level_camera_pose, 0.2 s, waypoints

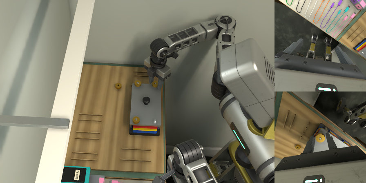R 126 1182 1049, 0 100 1, 72 0 -70, 38. L 164 1028 487, 0 100 0, -31 0 95, 110. Base. Camera 2103, 3 76 65, 100 -4 0
R531796512500600501572500430038 L541757372500600500469500595110 B500500500

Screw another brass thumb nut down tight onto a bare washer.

R531796512501600501596500471038
